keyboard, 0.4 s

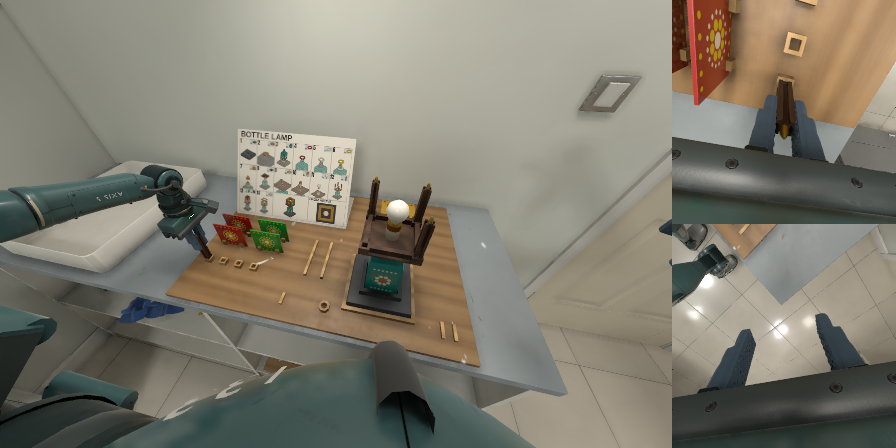R 425 203 184, -1 100 0, 64 0 77, 63. L -391 479 434, -1 100 0, -21 0 -98, 15. Base. Head 12 43. Camera 567, 0 68 73, 100 0 0

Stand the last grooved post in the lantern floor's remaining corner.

L> d10 r43 s3 x15
